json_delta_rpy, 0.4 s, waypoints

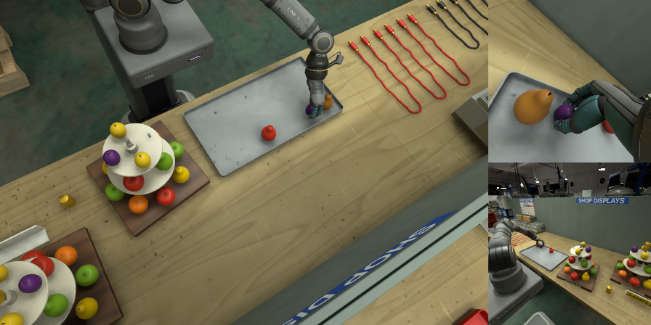R 496 367 30, 0 0 -100, 88 -47 0, 30, tips 13 16 105, 18 58 106, 3 58 107. Base. Camera 833 -153 909, -30 24 -92, 51 86 6

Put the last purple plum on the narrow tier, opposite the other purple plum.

{"arm": {"position": {"x": -3.1, "y": -29.7, "z": 52.6}, "rotation": {"roll": -0.1, "pitch": 0.0, "yaw": 1.5}, "grip": 0.18, "thumb": {"thumb_x": 1.0, "thumb_y": 13.2, "thumb_z": -3.4}, "index": {"index_x": -0.6, "index_y": -6.0, "index_z": -2.9}, "middle": {"middle_x": 0.5, "middle_y": -2.6, "middle_z": -3.4}}}
